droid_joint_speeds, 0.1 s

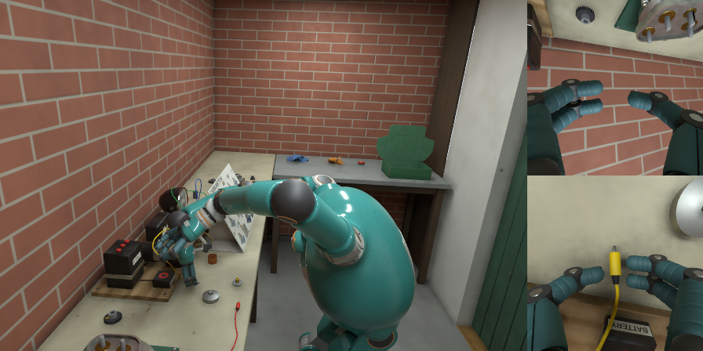R joints 119 9 -90 38 111 -90 -53, 537 98 15, -16 -4 -99, -28 96 1, 23, tips 0 -20 130, 12 19 131, -12 19 131. L joints 167 78 -138 124 -117 69 -173, 568 307 240, 74 34 -58, -36 93 10, 26, tips 0 22 130, 12 -21 130, -12 -21 130. Torso joints 417. Base. Camera 237 1118 752, 6 -95 -31, -100 -7 4

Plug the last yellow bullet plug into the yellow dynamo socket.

[-0.01, -0.02, 0.00, -0.01, -0.01, 0.01, 0.00, 0.91, 0.000, 0.000, 0.000, 0.000, 0.000, 0.000, 0.000, -0.009, 0.000, 0.00, 0.00, 0.00, 0.00, 0.00, 0.00, 0.00, 0.79, 0.000, 0.000, 0.000, 0.000, 0.000, 0.000, 0.000, 0.000, 0.000, 0.000, 0.000, 0.000, 0.00]
